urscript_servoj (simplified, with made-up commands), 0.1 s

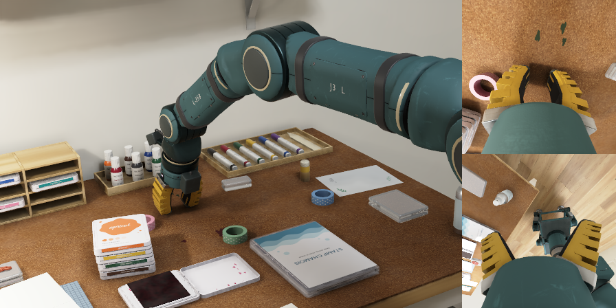R joints -49 48 -22 94 -1 51 33, 503 100 250, 0 0 -100, 0 -100 0, 87. L joints 50 66 -11 44 0 36 -5, 501 754 18, 22 24 -95, 75 -67 0, 31. Torso joints 106. Camera -639 235 613, 88 31 -37, 31 -95 -5
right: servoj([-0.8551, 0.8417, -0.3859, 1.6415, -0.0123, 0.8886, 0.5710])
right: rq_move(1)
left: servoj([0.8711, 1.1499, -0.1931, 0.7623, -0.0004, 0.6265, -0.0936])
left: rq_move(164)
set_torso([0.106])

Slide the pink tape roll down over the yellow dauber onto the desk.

right: servoj([-0.8554, 0.8406, -0.3862, 1.6432, -0.0125, 0.8877, 0.5710])
left: servoj([0.8619, 1.0878, -0.1952, 0.8232, -0.0023, 0.6279, -0.0960])
left: rq_move(79)
